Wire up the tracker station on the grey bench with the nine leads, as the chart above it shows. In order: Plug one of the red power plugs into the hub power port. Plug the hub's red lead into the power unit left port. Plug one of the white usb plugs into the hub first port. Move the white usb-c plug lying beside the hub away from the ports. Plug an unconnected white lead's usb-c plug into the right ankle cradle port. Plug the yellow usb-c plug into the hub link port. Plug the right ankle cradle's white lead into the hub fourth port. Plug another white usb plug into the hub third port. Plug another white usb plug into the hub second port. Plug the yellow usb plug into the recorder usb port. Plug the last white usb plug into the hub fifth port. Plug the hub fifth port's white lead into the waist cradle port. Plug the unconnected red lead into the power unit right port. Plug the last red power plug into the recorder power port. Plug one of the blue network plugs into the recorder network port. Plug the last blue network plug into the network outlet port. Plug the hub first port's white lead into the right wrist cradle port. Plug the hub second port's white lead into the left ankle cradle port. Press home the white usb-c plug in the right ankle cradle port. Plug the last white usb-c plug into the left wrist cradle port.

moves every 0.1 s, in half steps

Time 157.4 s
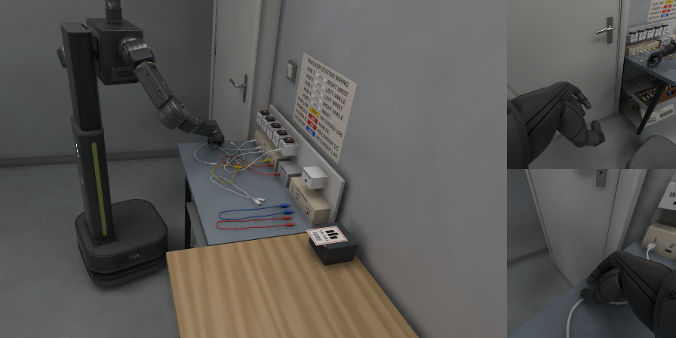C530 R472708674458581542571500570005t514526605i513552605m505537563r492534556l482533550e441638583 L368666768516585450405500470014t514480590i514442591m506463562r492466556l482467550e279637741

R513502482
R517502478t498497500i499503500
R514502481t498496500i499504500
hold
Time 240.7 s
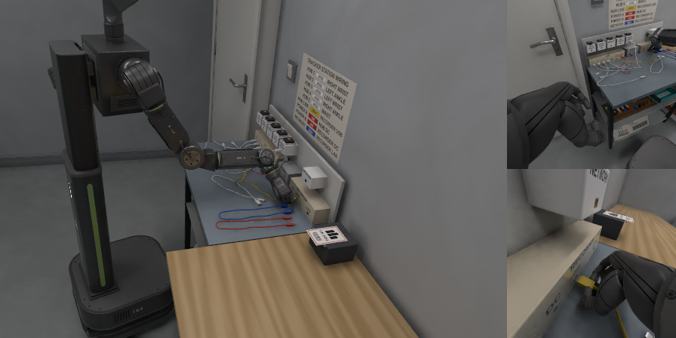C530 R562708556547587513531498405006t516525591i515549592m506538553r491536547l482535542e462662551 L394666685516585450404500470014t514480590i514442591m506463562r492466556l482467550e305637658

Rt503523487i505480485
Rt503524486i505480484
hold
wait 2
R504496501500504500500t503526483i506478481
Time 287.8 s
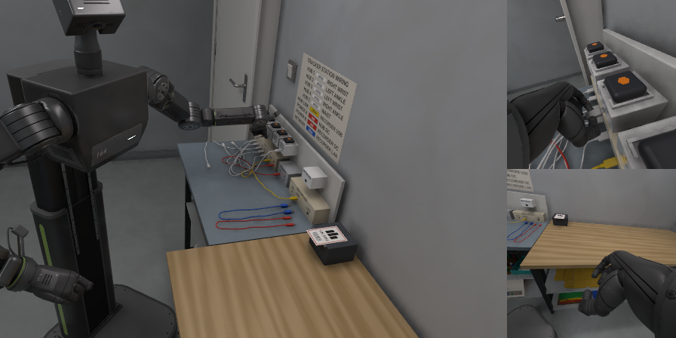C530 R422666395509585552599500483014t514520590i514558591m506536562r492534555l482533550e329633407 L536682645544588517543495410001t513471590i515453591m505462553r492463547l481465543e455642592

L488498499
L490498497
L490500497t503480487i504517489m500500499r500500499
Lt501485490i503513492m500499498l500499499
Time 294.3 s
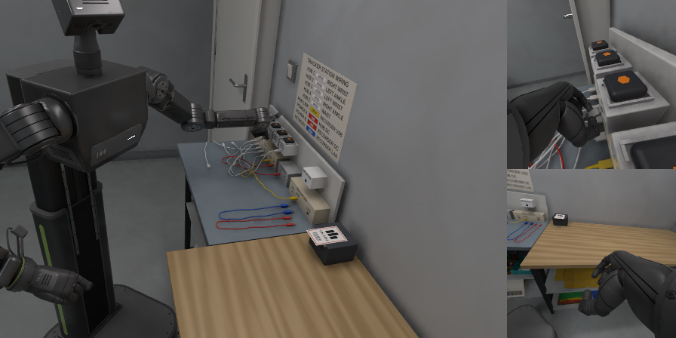C530 R422666395509585552599500483014t514520590i514558591m506536562r492534555l482533550e329633407 L537683645544587522551496414001t512471590i515453592m505462553r492463546l481464543e458643590

hold
hold
L502496504500510500500
L498496503500518500500e472496517
L493496502500518500500
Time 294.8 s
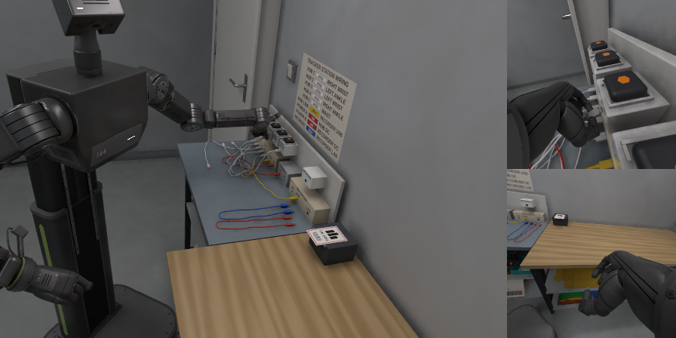C530 R422666395509585552599500483014t514520590i514558591m506536562r492534555l482533550e329633407 L537683645544587521549496413001t512471590i515453592m505462553r492463546l481464543e457643591

L489498502t507477483
L488498499
L488498499
L490498497t505478484i504519487
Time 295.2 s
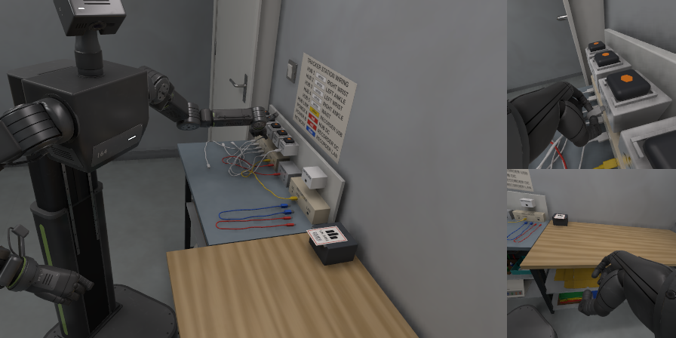C530 R422666395509585552599500483014t514520590i514558591m506536562r492534555l482533550e329633407 L535683645546587518544496410001t515471590i515453592m505462553r492463546l481464543e453643593

L491500496t504482488i503515491m500499499l500500499
L492500497t503487492i502511495
Lt502488493i501509496
Ll501500500
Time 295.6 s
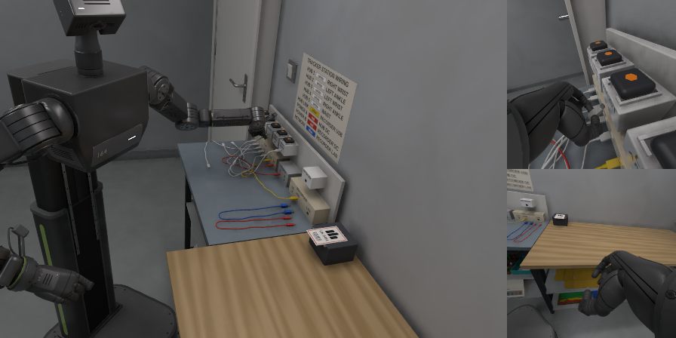C530 R422666395509585552599500483014t514520590i514558591m506536562r492534555l482533550e329633407 L534683645545587518544496410002t517472590i515452593m505462552r492463546l481464542e452643593

Lm500500501
hold
hold
L498496499502502494500
L497494498504504488500
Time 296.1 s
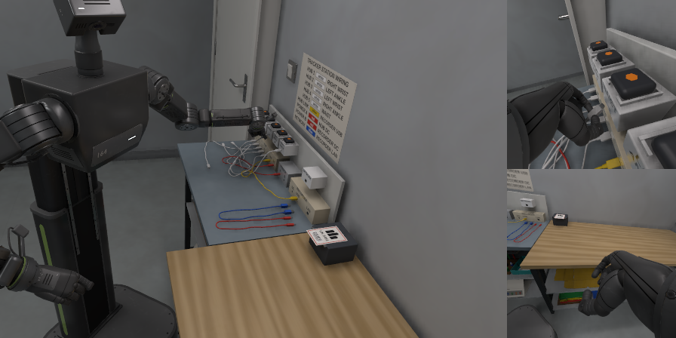C530 R422666395509585552599500483014t514520590i514558591m506536562r492534555l482533550e329633407 L534683645546587518543496410002t517472590i515452593m505462553r492463546l482464542e452644593

L495490496507506478500t500488493i502510494
L494488495510506470500
L494488495510506470500
L494488495509504474500
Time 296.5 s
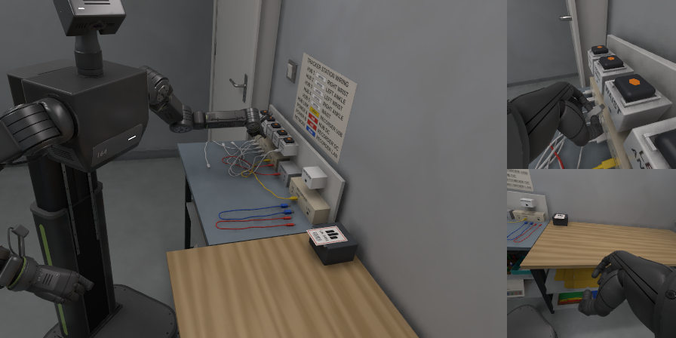C530 R422666395509585552599500483014t514520590i514558591m506536562r492534555l482533550e329633407 L534681644555581520540495409002t517472590i515452592m505461553r492463546l482464542e446647592

hold
hold
hold
hold
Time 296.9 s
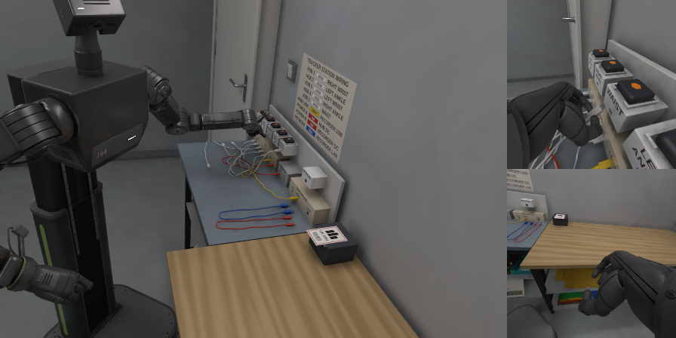C530 R422666395509585552599500483014t514520590i514558591m506536562r492534555l482533550e329633407 L534680644562575521539494408002t516472590i515452592m505461553r492463546l482464542e443648591

L502502501500506500500
L503506502499512502500
L505510504500522503500
L506514505499528504500
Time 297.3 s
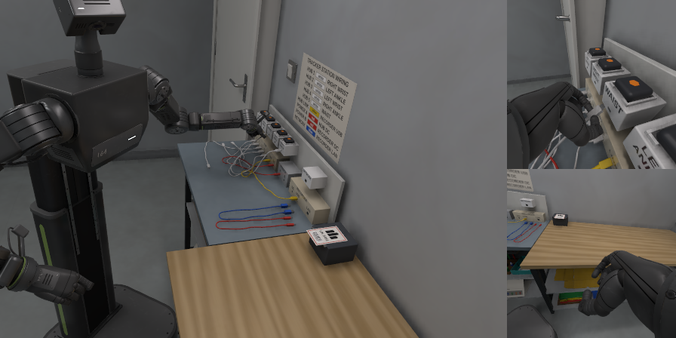C530 R422666395509585552599500483014t514520590i514558591m506536562r492534555l482533550e329633407 L534681644563575518534494406002t516472590i515452592m505461553r492463546l482464542e442648592

L506514505499528504500e487482518
L505512504499522504500
L502508501500514503500t500488493i502511494
L500504500
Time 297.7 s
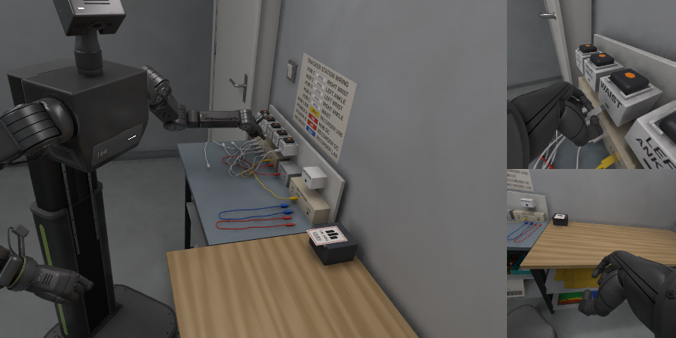C530 R422666395509585552599500483014t514520590i514558591m506536562r492534555l482533550e329633407 L535683644563577510522494403002t516472590i517452592m505461553r492463546l482464542e441645594

L500500500500504500500t500488494
Lm500501500
hold
hold
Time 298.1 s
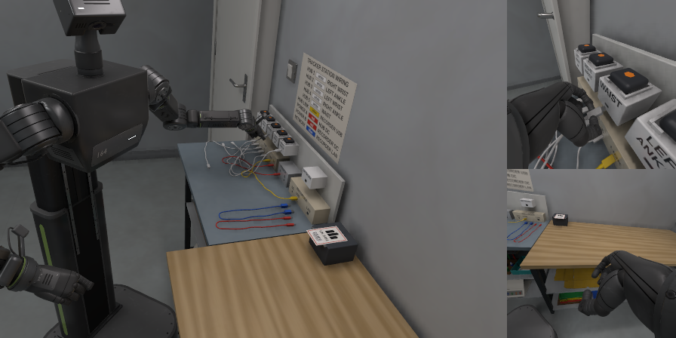C530 R422666395509585552599500483014t514520590i514558591m506536562r492534555l482533550e329633407 L535683644563577509520494402002t515472590i518452592m505462553r492463546l482464542e440645594

L501496498499482504500
L504492498500466507500
L507492498500466507500
L508492499499476504500t502487493i500513492
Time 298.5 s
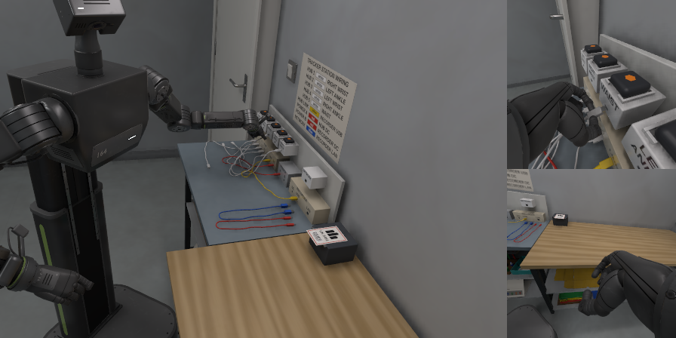C530 R422666395509585552599500483014t514520590i514558591m506536562r492534555l482533550e329633407 L536683645559579517534495406001t515472590i518452592m505462553r492463546l482464542e445646593

L507496500t502488493i500512493
L506498502t502489494i500510494
hold
hold
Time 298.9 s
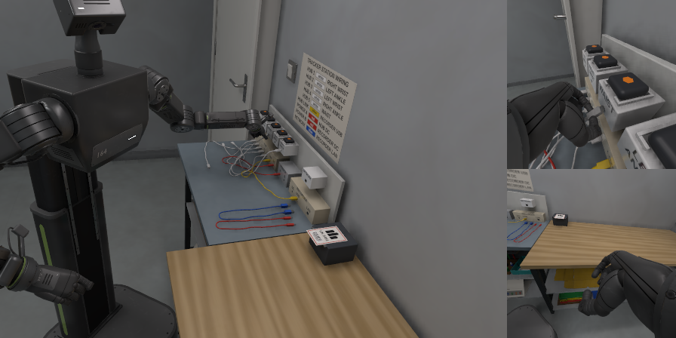C530 R422666395509585552599500483014t514520590i514558591m506536562r492534555l482533550e329633407 L537683645558579518537495407002t514472590i515452592m505462553r492463546l482464542e448646592

hold
hold
hold
L498498499
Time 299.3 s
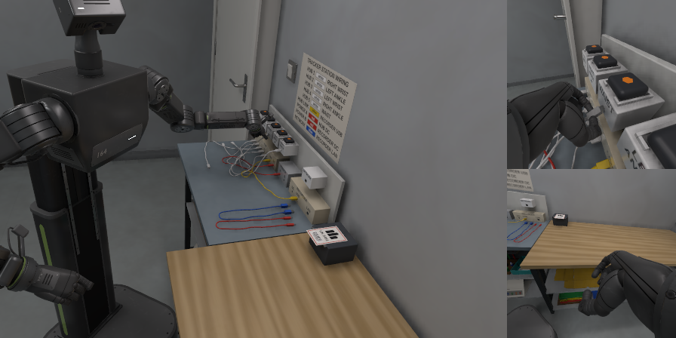C530 R422666395509585552599500483014t514520590i514558591m506536562r492534555l482533550e329633407 L537683645558579518537495407002t514472590i515452592m505462553r492463546l482464542e448646592

L497498498
L492498497
L492500497
L490500497
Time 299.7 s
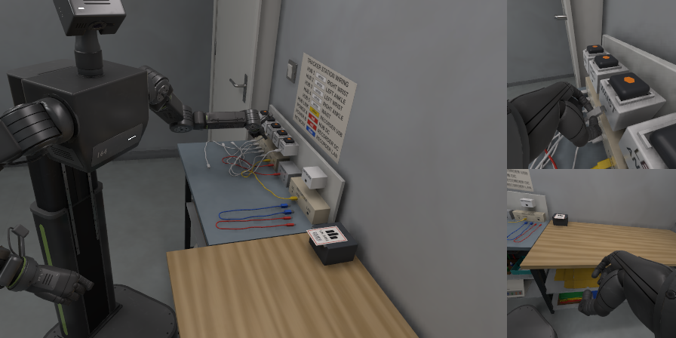C530 R422666395509585552599500483014t514520590i514558591m506536562r492534555l482533550e329633407 L536683645558579518537495407002t515472590i515452592m505462553r492463546l482464542e447646592

hold
hold
hold
hold
L497502500499502504500
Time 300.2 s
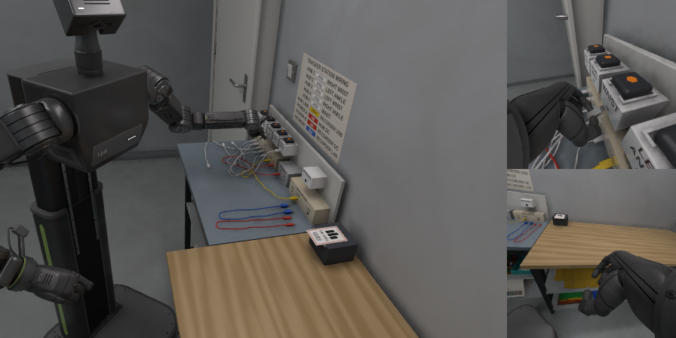C530 R422666395509585552599500483014t514520590i514558591m506536562r492534555l482533550e329633407 L535683644558579518537495407002t515472590i515452592m505462553r492463546l482464542e446646592

L494506501498504506500
L494506501498504506500
L497504500
hold
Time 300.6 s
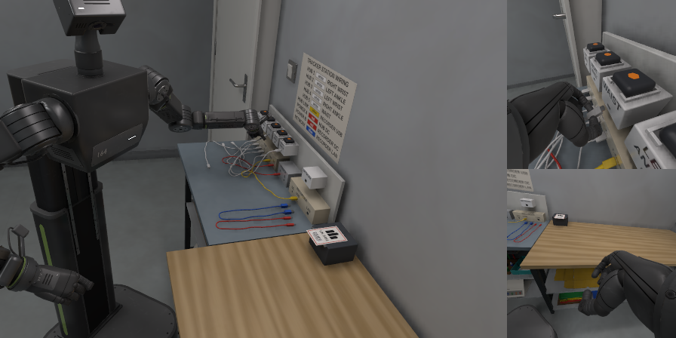C530 R422666395509585552599500483014t514520590i514558591m506536562r492534555l482533550e329633407 L535684645556581517535495407002t515472590i515452592m505462553r492463546l482464542e446646593

hold
hold
L498498499499500504500
L500498500497500508500
hold
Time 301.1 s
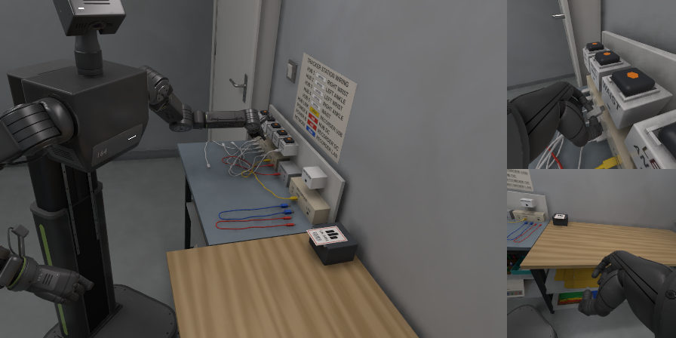C530 R422666395509585552599500483014t514520590i514558591m506536562r492534555l482533550e329633407 L535684645554582516535495407002t515472590i515452592m505462553r492463546l482464542e446645593

hold
L498498499500500503500
L498498499
hold
hold
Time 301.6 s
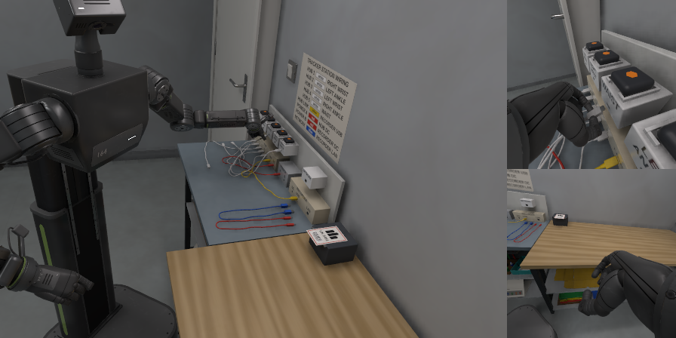C530 R422666395509585552599500483014t514520590i514558591m506536562r492534555l482533550e329633407 L535684645553583516535495407002t515472590i515452592m505462553r492463546l482464542e447645593

L502498501499500504500
L506498502498500506500
L508496503498500506500
L509498502
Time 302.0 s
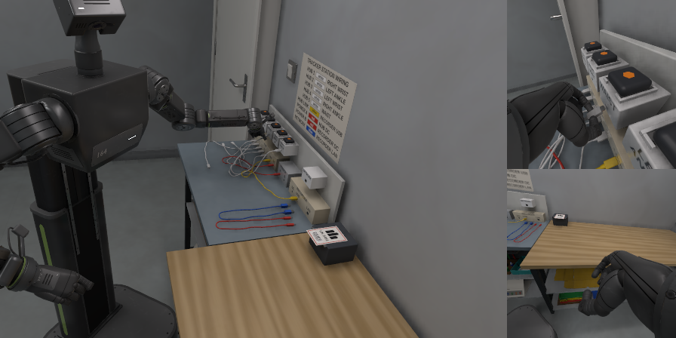C530 R422666395509585552599500483014t514520590i514558591m506536562r492534555l482533550e329633407 L535684645551585515536495407002t515472590i515452592m505462553r492463546l482464542e449644593

L507498500
L506498502
L504498501
hold
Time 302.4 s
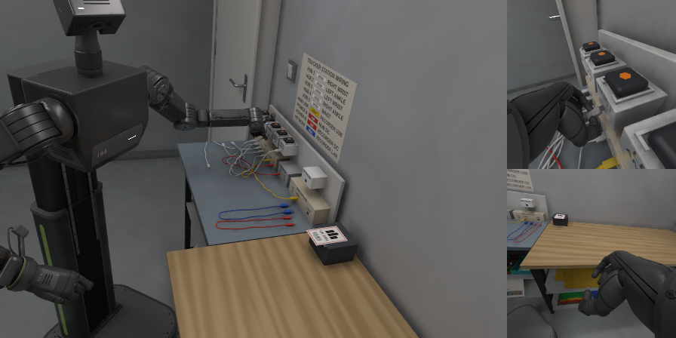C530 R422666395509585552599500483014t514520590i514558591m506536562r492534555l482533550e329633407 L536684645550585515536495407002t514472590i515452592m505462553r492463546l482464542e450644593

hold
Lt502487493i502512493
Lt503485492i503514491
Lt503483490i503516489
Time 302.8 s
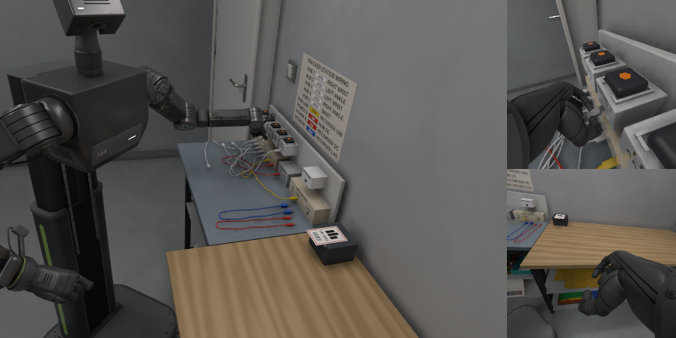C530 R422666395509585552599500483014t514520590i514558591m506536562r492534555l482533550e329633407 L536684645550585515536495407001t514472590i516452592m505462553r492463546l482464542e450644593

Lt504481488i503518487
Lt505477485i505521484
L503498500500496500500
L506498499500494500500t505477484
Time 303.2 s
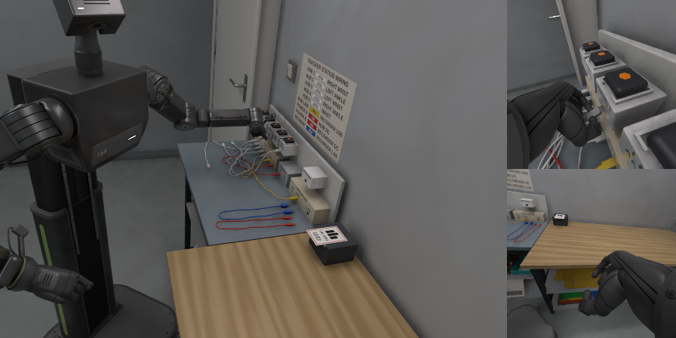C530 R422666395509585552599500483014t514520590i514558591m506536562r492534555l482533550e329633407 L536684645550585515536495407001t514471590i515453591m505462553r492463546l482464542e451644593

L508498499500492500500
L510498500500492500500
hold
hold
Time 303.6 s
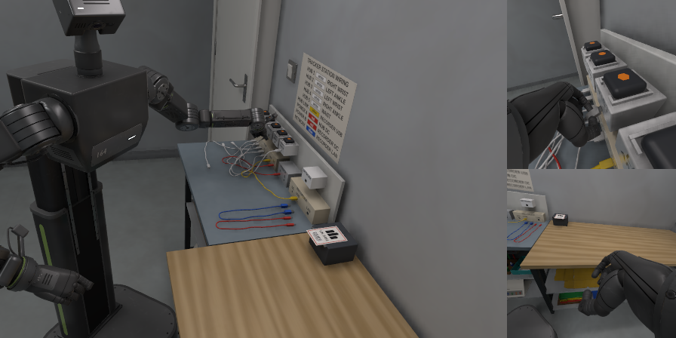C530 R422666395509585552599500483014t514520590i514558591m506536562r492534555l482533550e329633407 L537684645550585517540495408001t513471590i515453592m505462553r492463546l482464542e453644592

hold
hold
L506496499500498500500
L507496500500496500500
L509496502500494500500
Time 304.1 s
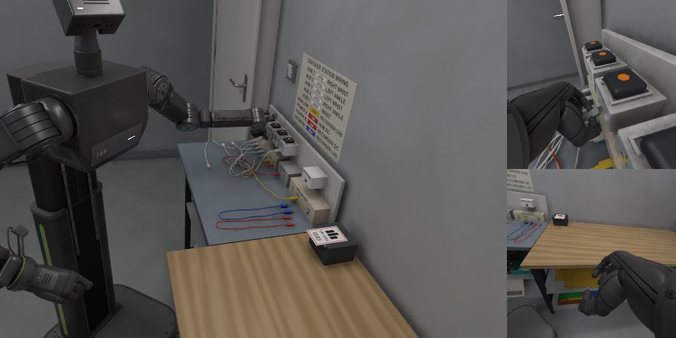C530 R422666395509585552599500483014t514520590i514558591m506536562r492534555l482533550e329633407 L537684645550585518541495409001t513471590i515452592m505462553r492463546l482464542e453644592

L512494501502494501500
Le516490502
hold
L509496502500498500500
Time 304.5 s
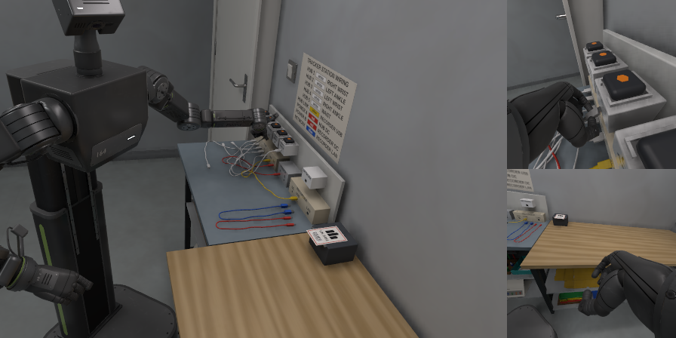C530 R422666395509585552599500483014t514520590i514558591m506536562r492534555l482533550e329633407 L537684645549585519543496410001t512471590i515452592m505462553r492463546l482464542e455643592

hold
hold
hold
L503496500500510500500
L497496500500518500500
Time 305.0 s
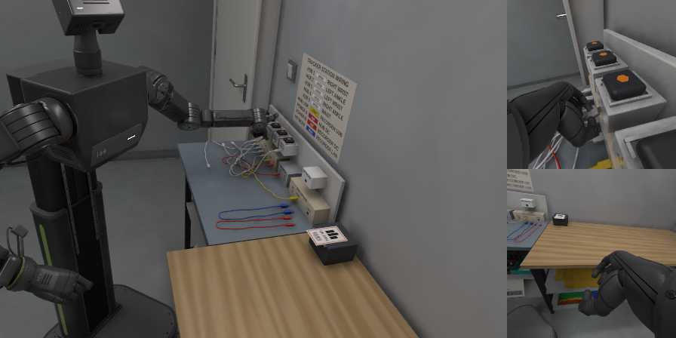C530 R422666395509585552599500483014t514520590i514558591m506536562r492534555l482533550e329633407 L537684645549585519543495410001t512471590i515452592m505462553r492463546l482464542e454643592

L493496500500518500500
L490496497
L488496496
L488498496
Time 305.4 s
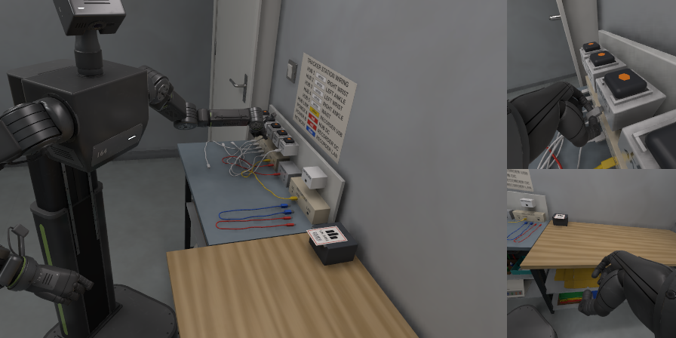C530 R422666395509585552599500483014t514520590i514558591m506536562r492534555l482533550e329633407 L536683645550585515536495407001t514471590i515453592m505462553r492463546l482464542e450643593

L491500496t506479485i505519487
L491500496t505483489i503515491m500499499
Lt504487492i502511494
L496498499t503488493i502510495
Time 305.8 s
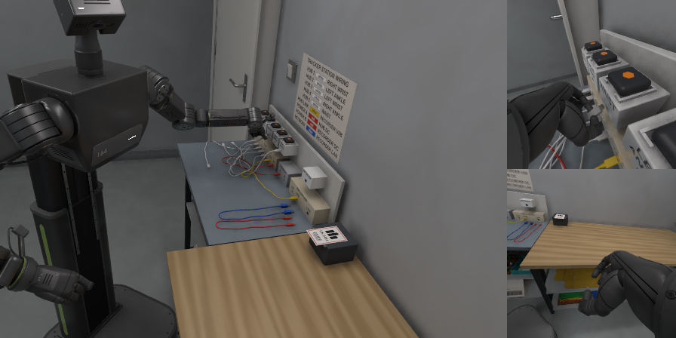C530 R422666395509585552599500483014t514520590i514558591m506536562r492534555l482533550e329633407 L535683645550585515536495407002t516472590i516452592m505462552r492463546l482464542e449644593

hold
Li500511494
hold
hold
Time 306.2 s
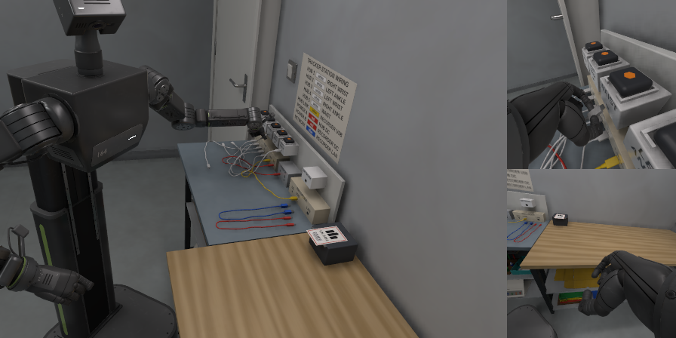C530 R422666395509585552599500483014t514520590i514558591m506536562r492534555l482533550e329633407 L535683645550585515536495407002t516472590i517452592m505461552r492463546l482464542e449644593

L497494498500502503500
L495490496499502504500
L495486496498500506500
L494486498498500506500
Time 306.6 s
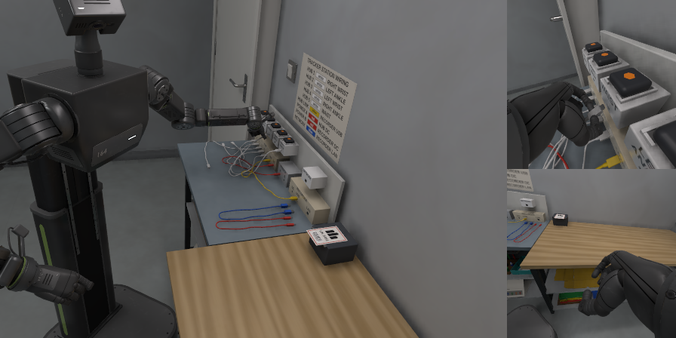C530 R422666395509585552599500483014t514520590i514558591m506536562r492534555l482533550e329633407 L534682644549586514535495407002t516472590i517452592m505461552r492463546l482464542e448643594

L497488498
hold
hold
L498498499
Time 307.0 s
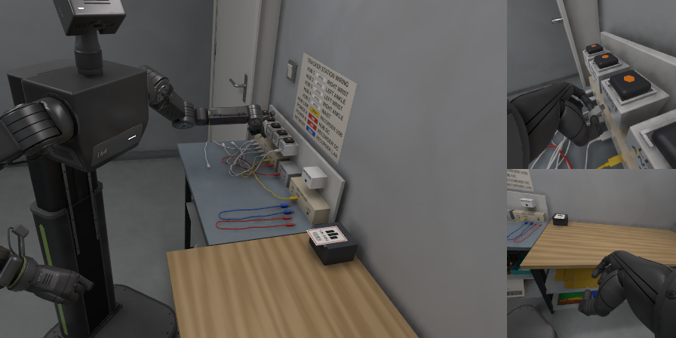C530 R422666395509585552599500483014t514520590i514558591m506536562r492534555l482533550e329633407 L534681644547587514536496407002t516472590i517452592m505461552r492463546l482464542e449643594

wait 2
L500504500499500502500
L499510502499502504500
L500514503498502506500
L500514503498504506500
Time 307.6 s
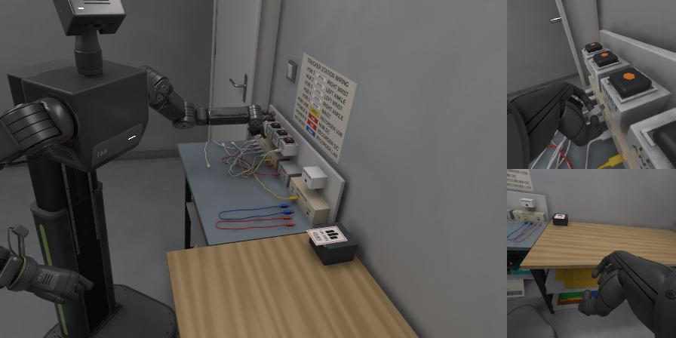C530 R422666395509585552599500483014t514520590i514558591m506536562r492534555l482533550e329633407 L534682644546588513535496406002t516472590i517452592m505461552r492463546l482464542e449643594

hold
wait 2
L498500499
hold
hold
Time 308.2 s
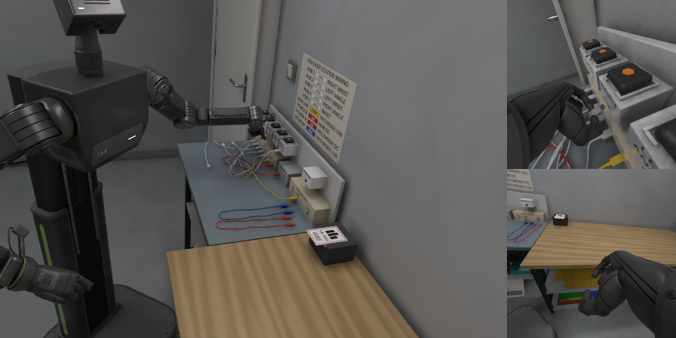C530 R422666395509585552599500483014t514520590i514558591m506536562r492534555l482533550e329633407 L534684644545589512534496406002t516472590i517452592m505461552r492463546l482464542e450642594

L502500501t501489494m500501501
L504500501
L509500502
L509498502
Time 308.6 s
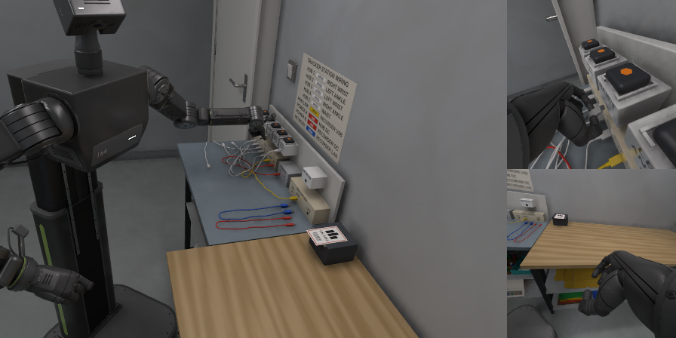C530 R422666395509585552599500483014t514520590i514558591m506536562r492534555l482533550e329633407 L535684645545589512534495406002t516472590i517452592m505462553r492463546l482464542e451642594

L509498502
L509498502500498500500
L509498502500496500500
L509498502500492500500
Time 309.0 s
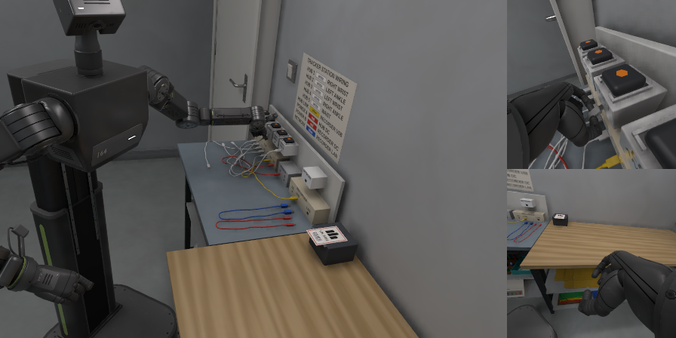C530 R422666395509585552599500483014t514520590i514558591m506536562r492534555l482533550e329633407 L536684645544589512535495406002t515472590i517452592m505462553r492463546l482464542e453642594

Lt503489495
Lt503487493i500513492
Lt504485491i501515490
Lt504483490i502516489
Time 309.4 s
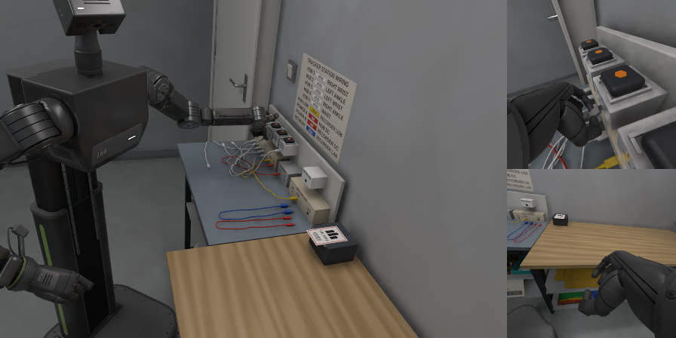C530 R422666395509585552599500483014t514520590i514558591m506536562r492534555l482533550e329633407 L537684645544589514537496407002t515472590i517453592m505462553r492463546l482464542e454642593

Lt504481488i502518487
Lt505479486i504519486
L500498500501500498500t505477484i505521484
L497500498508504493500t505476483i505521483
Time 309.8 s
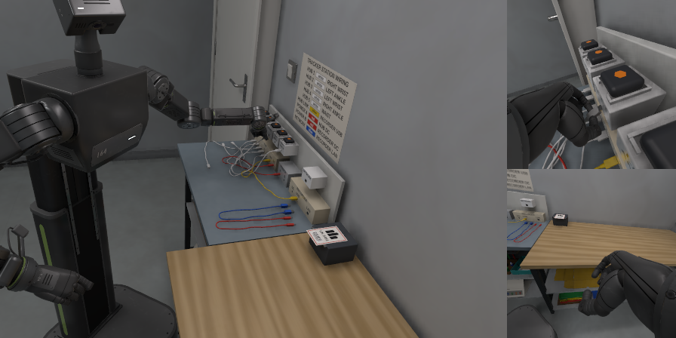C530 R422666395509585552599500483014t514520590i514558591m506536562r492534555l482533550e329633407 L537684645544589514537496407001t514471590i516453592m505462553r492463546l482464542e454642593

L494504495514508488500i505522483e465512504
L491512496514508488500e465514504
L492522497t505479486i505519487e478512499
L497530498t504484490i503515491m500499499e492510494
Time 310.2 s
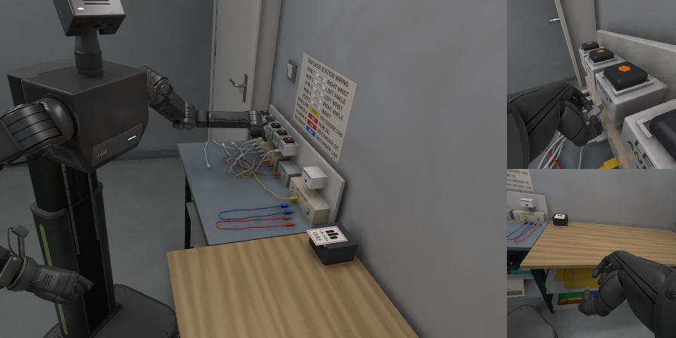C530 R422666395509585552599500483014t514520590i514558591m506536562r492534555l482533550e329633407 L536686645550585518534500406001t516471590i515453592m505462553r492463546l482464542e450644594

L503530500t503488493i502511494
L507524500
L510514503
L510502503i500512493m500501501
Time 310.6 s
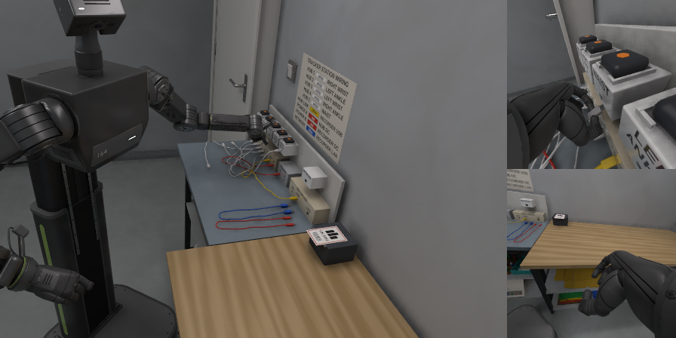C530 R422666395509585552599500483014t514520590i514558591m506536562r492534555l482533550e329633407 L537690645550585518534500406002t516472590i518452592m505461552r492463546l482464542e451644592

L506494502
L503488500
L498482499
L496478499
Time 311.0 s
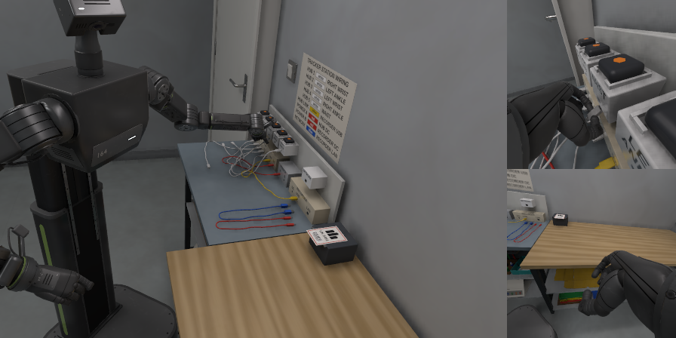C530 R422666395509585552599500483014t514520590i514558591m506536562r492534555l482533550e329633407 L538688645550585518534500406002t516472590i516453592m505462553r492463546l482464542e452644592

L494474498
L494476498
L494476498
L494482498t502486492i502512492
